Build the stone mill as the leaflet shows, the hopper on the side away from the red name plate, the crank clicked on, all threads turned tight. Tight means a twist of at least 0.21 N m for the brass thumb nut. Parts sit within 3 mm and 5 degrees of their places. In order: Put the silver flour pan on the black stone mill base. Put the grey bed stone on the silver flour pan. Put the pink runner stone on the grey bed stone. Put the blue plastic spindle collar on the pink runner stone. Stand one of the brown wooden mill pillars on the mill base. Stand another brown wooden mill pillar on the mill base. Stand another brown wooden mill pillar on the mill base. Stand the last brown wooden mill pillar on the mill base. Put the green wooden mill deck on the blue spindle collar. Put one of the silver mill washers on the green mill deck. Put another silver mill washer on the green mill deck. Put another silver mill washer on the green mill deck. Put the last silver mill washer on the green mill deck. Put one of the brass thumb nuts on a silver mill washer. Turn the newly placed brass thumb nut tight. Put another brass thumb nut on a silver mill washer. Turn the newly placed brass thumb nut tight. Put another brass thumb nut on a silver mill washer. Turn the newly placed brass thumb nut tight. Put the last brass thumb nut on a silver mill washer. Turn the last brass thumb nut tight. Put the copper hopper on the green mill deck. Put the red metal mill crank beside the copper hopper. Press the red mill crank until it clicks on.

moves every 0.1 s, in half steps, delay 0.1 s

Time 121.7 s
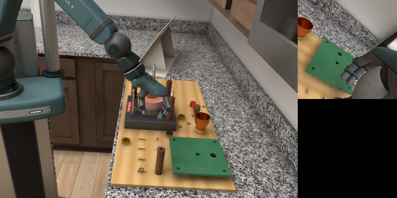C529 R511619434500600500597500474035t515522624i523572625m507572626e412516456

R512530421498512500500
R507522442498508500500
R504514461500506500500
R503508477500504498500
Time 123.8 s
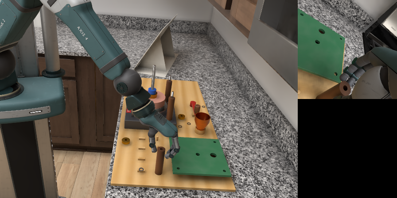C529 R519636413500600500593500463027t515525625i523567625m507567626e429526445

Rt500506500i500495500m500494500
Rt500505500i500495500m500494500
Rt500500499i500494500m500494500
Rt500506498i500498499m499497498
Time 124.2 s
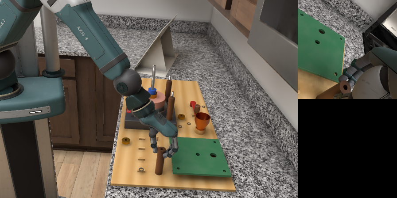C529 R519636413500600500593500463018t515529625i524563626m507561626e429526445

Rt501515496i499495498m499495497
R498500500t502524493i499493497m499493496
Rt502522493i498491497m500492496
Rt502521493i498489496m500491496
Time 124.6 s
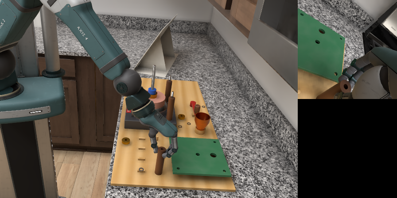C529 R519636413500600500593500463014t515532624i524562625m506560625e429526445

Rm500490496
hold
hold
R500488500
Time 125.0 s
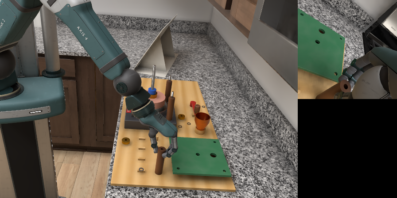C529 R519636413500600500593500463014t515532624i524562625m506560625e429526445

R500476502
R499464504500498500500
R494454513
R485442537500494500500
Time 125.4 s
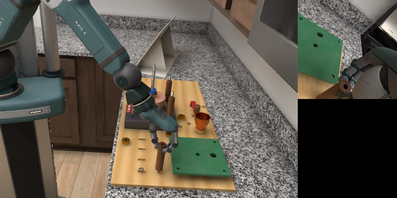C529 R518631414500600500593500464014t515531624i524562625m507560625e426524446

R477432562500490500500
R470430581500486500500
R465434590500484502500
R465438592500484502500
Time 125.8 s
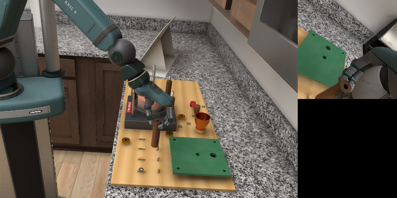C529 R513617427500600499596499471014t515531624i524562625m507560625e416517453

R466438594502482500500
R466440596502482500500
R466440598502480502500
R466440598500480502500
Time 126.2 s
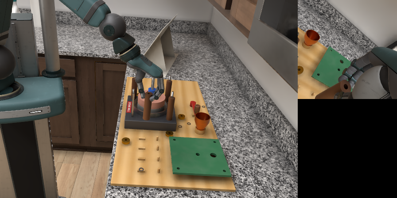C529 R507606444501600499598499482014t515531624i524562625m507560625e401512460

R466440598502478502500
R464442598502478500500
R466448596502478500500
R470470585502480502500
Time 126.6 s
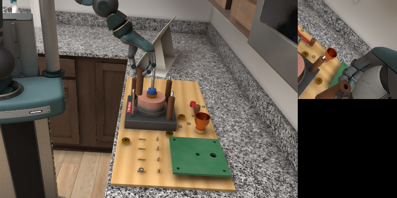C529 R499592465501600499600499499014t515531624i524562625m507560625e388510463

R476492570502484502500
R487510545502490502500
R493518523
R497514509500498500500
